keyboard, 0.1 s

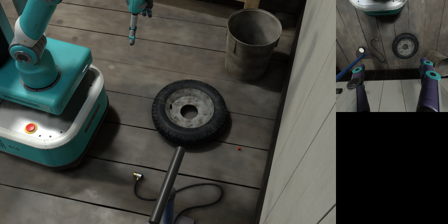R -85 828 882, 0 100 0, 32 0 95, 106, tips 0 -63 122, 10 62 123, -10 62 123. Camera 1482, 0 82 57, 100 0 0

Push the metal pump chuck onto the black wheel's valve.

> d1 f3 s1 e1 thumb 0 3 0 index 0 -3 0 middle 0 -3 0
